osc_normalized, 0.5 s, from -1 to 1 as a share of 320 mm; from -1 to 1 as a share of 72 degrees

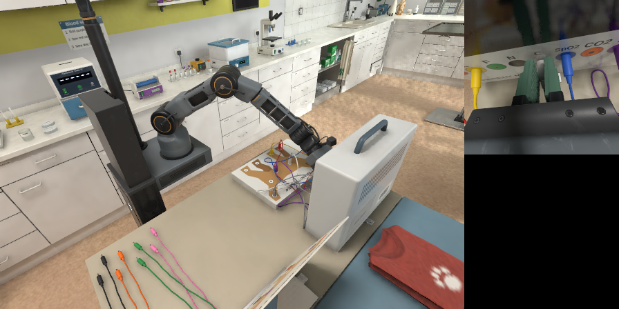R 373 -602 116, -1 -84 -54, -100 2 0, 11. Base. Camera -300 -885 699, 49 65 -58, 75 -65 -8

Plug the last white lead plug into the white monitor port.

[0.001, 0.019, -0.001, 0.000, 0.000, 0.000, 0.99, 0.000, 0.000, -0.001]
